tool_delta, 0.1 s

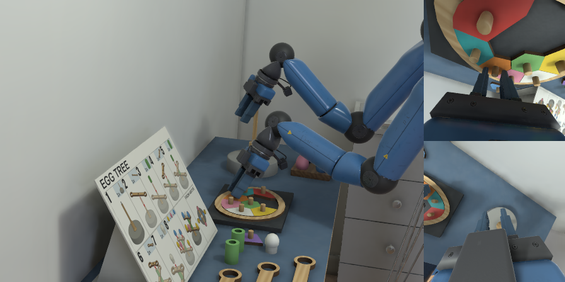R 121 482 1923, -46 88 8, -41 -30 86, 28. L 98 640 1682, -49 87 -11, 22 0 -98, 28. Base. Camera 686, 1 28 96, 100 -5 0

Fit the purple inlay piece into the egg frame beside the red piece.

R500500500 L495501491 B500500500
